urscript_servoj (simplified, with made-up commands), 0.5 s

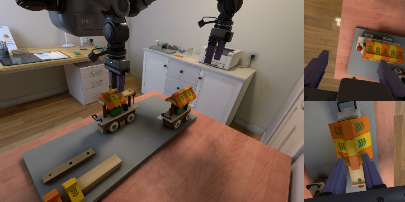R joints 110 27 -116 123 -67 6 93, 379 -114 207, 0 -1 -100, -100 0 0, 32. L joints 120 22 -129 71 -74 35 135, 604 238 331, 0 0 -100, 0 -100 0, 94. Torso joints 621. Base. Camera 839 -454 486, -54 67 -51, 74 66 9
right: servoj([1.9125, 0.4708, -2.0175, 2.1392, -1.1758, 0.1062, 1.6170])
right: rq_move(170)
left: servoj([2.0972, 0.3762, -2.2553, 1.2466, -1.2828, 0.6085, 2.3604])
left: rq_move(0)
set_torso([0.621])
set_base([0.000, 0.000, 0.0000])

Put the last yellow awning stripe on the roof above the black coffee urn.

right: servoj([1.9640, 0.6438, -2.0707, 2.0702, -1.2062, 0.1528, 1.3717])
